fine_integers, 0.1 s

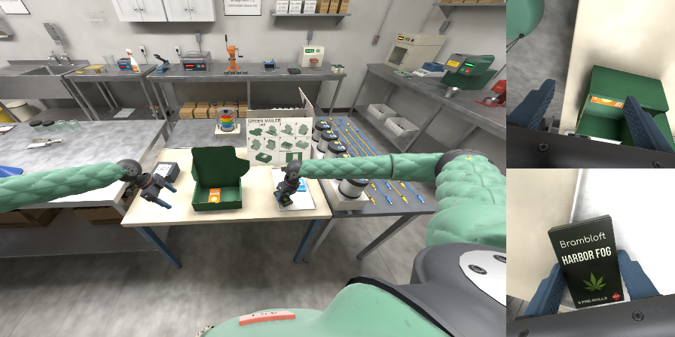R 626 -332 26, 3 14 -99, 25 -96 -13, 59. L 688 210 136, -9 -46 -88, 98 -20 0, 80. Base. Camera 143 -23 769, 69 -20 -69, -27 -96 0
62558,-33181,2559,-29775,-3741,-730,5886,68780,20969,13640,21532,17673,-5380,8019,0,0,0

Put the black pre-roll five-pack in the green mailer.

62565,-33190,3007,-29867,-3618,-675,4705,68772,20978,13651,21531,17672,-5375,8019,1,2,-1
